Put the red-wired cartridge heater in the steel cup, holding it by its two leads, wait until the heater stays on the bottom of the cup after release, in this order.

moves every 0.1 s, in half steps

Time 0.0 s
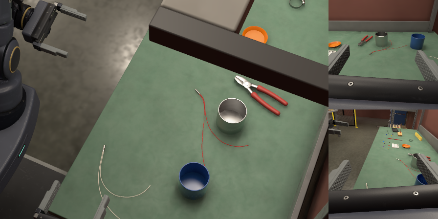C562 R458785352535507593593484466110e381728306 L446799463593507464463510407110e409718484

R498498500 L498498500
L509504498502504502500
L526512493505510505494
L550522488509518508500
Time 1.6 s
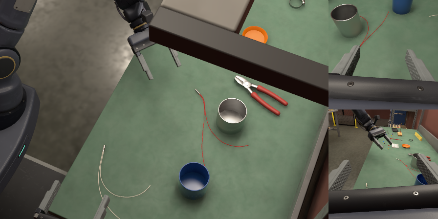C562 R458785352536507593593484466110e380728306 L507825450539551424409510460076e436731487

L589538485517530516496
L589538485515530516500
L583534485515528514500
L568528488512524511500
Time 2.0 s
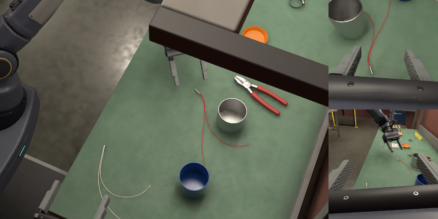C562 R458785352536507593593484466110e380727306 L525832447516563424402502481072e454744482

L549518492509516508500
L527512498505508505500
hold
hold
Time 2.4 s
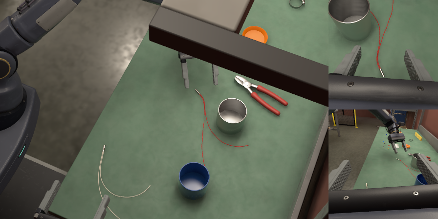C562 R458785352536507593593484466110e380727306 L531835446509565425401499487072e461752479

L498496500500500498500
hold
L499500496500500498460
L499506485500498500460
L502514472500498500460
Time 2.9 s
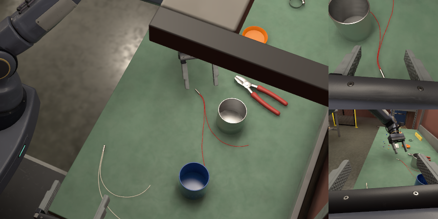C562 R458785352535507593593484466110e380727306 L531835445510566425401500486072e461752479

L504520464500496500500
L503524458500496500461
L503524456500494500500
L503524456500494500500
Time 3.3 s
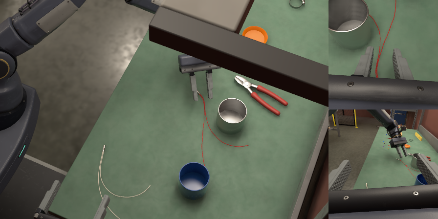C562 R458785352535507593593484466110e380727306 L532840437512566425401500484028e463753476

L505524458500494498500
L505526458500496498500
L503526460500496500500
L504524464500496500500
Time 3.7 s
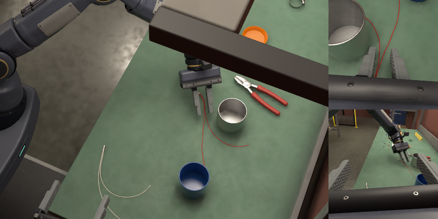C562 R458785352535507593593484466110e380727306 L533846428515566426402500480023e466756473

L502520474
L500520482500498500500
L500516490
L499514494
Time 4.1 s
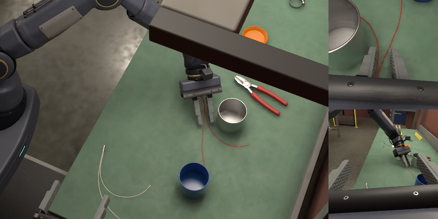C562 R458785352535507593593484466110e380727306 L534850424516566426402500479023e467758472

L499508496
hold
R498500500
L498504500500500500485
hold
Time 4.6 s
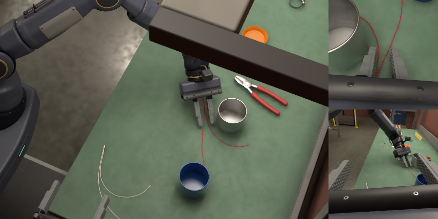C562 R458785352535507593593484466110e380728306 L534851424516565426402500479023e468759472

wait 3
L498504498
hold
hold
L498502498
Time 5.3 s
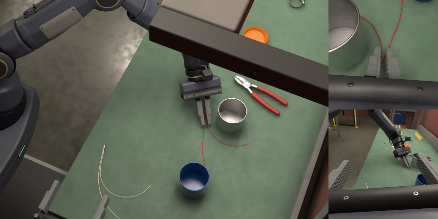C562 R458785352535507593593484466110e380728306 L534851424516565426402500479008e468759472

L498500498502500500497
hold
hold
hold
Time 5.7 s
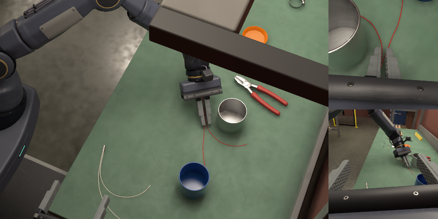C562 R458785352535507593593484466110e380728306 L534851424516566426402500479004e468759471

hold
hold
hold
hold
L497482497
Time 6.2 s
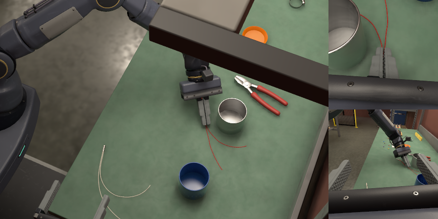C562 R458785352535507593593484466110e380727306 L534851424516566426402500479001e468759471

L498460498
L502436498498498498500
L505424497498494500500
L510406494496492499500
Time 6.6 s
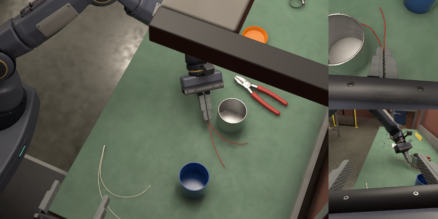C562 R458785352535507593593484466110e380727306 L535840423518565426403500477001e464752471

L512394492496492499500
L514388493497492497500
L516392493497490497500
L525398487496488499500
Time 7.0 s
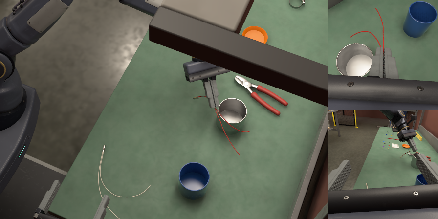C562 R458785352535507593593484466110e380727306 L538819422523563426404501471001e458741469

L539406480496488499500
L558426470494484499500
L568452468493482496500
L566476469493482496500
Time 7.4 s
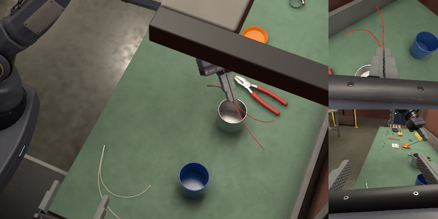C562 R458785352535507593593484466110e380727306 L549804417532560427408500461001e458739464

L555490475495486497500
L537496479497490497500
L523498487498494498500
L511498494498496500500
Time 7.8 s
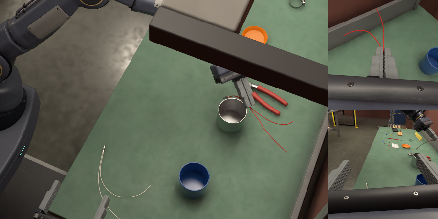C562 R458785352535507593593484466110e380727306 L558803412538558428411500454001e462743461

hold
hold
hold
hold
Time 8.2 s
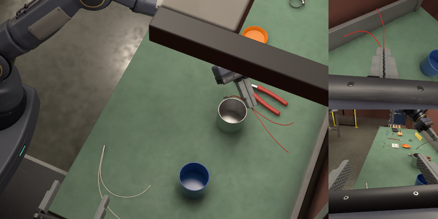C562 R458785352535507593593484466110e380727306 L559803412538557428412500453001e462744460

hold
L496496501
hold
hold
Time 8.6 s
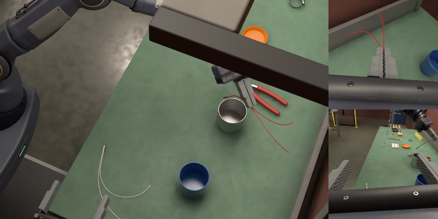C562 R458785352535507593593484466110e380727306 L559802412538557428412500453001e462743461

hold
L500512502495500497500
L503526507489500494500
L506542511486500491500
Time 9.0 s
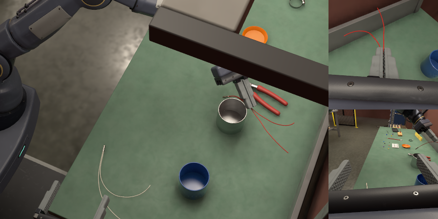C562 R458785352535507593593484466110e380727306 L559805413539554426412500453001e463745463

L508548512484500490500
L504556509487500493500
L499560506
L495558503
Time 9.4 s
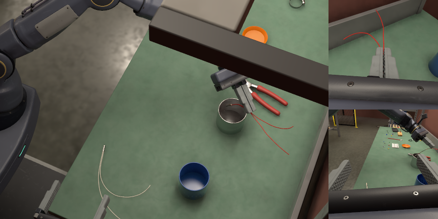C562 R458785352535507593593484466110e380727306 L561816415542546421412500453001e466754468

L495558503
L495548503
L496534501
L496524501
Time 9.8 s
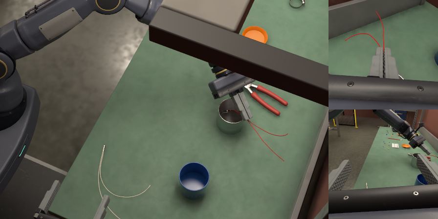C562 R458785352535507593593484466110e380727306 L560827415542546421412500453001e469759469

L495520503
L498512502
hold
hold
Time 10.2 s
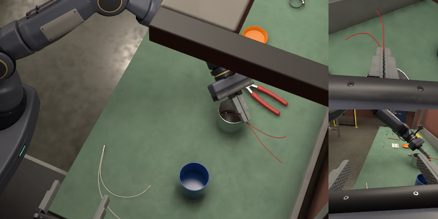C562 R458785352535507593593484466110e380727306 L560830415542546421412500453001e469761469

hold
hold
hold
hold
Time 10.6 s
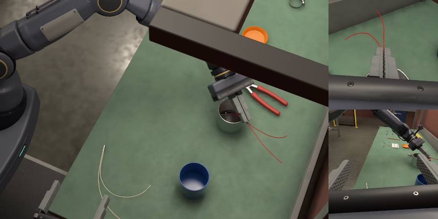C562 R458785352535507593593484466110e380727306 L560830415542546421412500453001e469761469

hold
hold
L496498501500500500525
hold
hold
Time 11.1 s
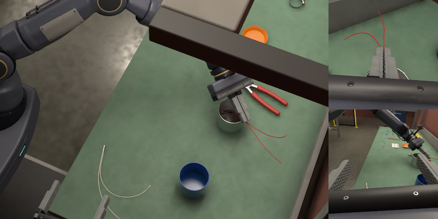C562 R458785352535507593593484466110e380727306 L560830416542546421412500453001e469761470

hold
hold
hold
L498494500500500500505
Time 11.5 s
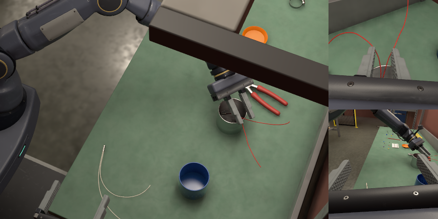C562 R458785352535507593593484466110e380727306 L560830416542546421412500453026e469761470

L498480500
L496462501502500500510
L490448510507500504500
L484440519515500507513
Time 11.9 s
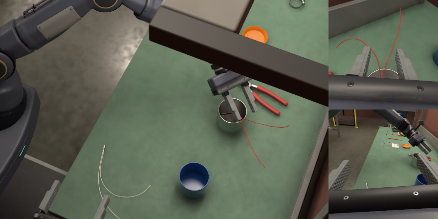C562 R458785352535507593593484466110e380727306 L559822417541549423412500453048e467756469

L473436529522500511500
L468438536528500514511
L464438541531500517500
L467444540529500517504
